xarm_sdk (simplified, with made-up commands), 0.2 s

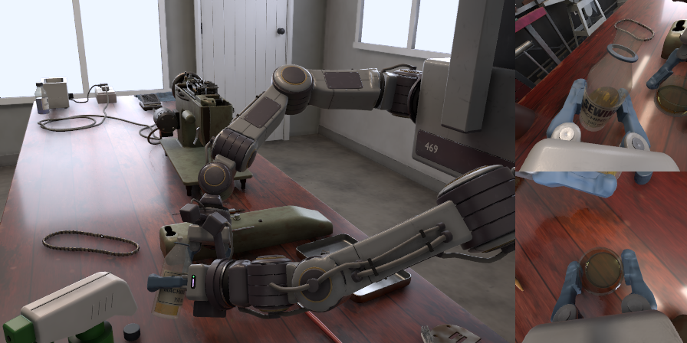R 549 -74 25, 30 56 -77, 88 -47 0, 54. L 622 -7 76, 62 -72 -31, -74 -41 -52, 39. Camera 723 584 468, -35 -87 -34, -93 37 1
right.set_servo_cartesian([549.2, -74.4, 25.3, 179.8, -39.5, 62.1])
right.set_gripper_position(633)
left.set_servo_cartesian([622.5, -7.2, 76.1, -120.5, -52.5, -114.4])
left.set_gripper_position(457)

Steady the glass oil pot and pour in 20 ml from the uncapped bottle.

right.set_servo_cartesian([549.2, -74.5, 25.3, 179.7, -39.4, 62.1])
right.set_gripper_position(574)
left.set_servo_cartesian([621.0, -14.3, 71.7, -116.0, -42.1, -122.9])
left.set_gripper_position(405)
